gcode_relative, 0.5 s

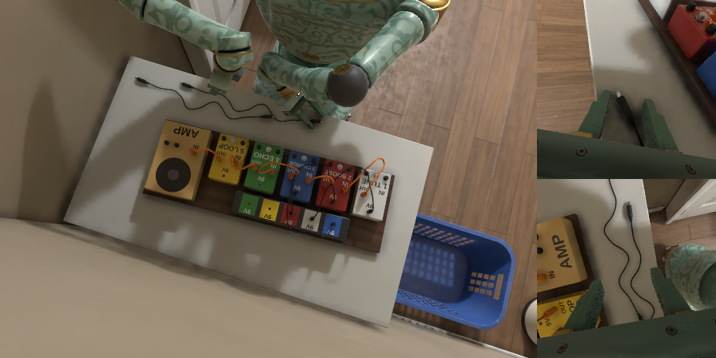R 401 -213 977, 1 -30 -95, -100 0 -1, 58. L 375 69 817, 32 76 -57, 93 -38 2, 39. Base. Camera 782 38 1944, -17 -5 -98, -28 96 0

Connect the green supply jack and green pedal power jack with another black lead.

T1 G91 G1 X-0.3 Y-0.1 Z0.5
T2 G91 G1 X0.1 Y0.0 Z-1.2
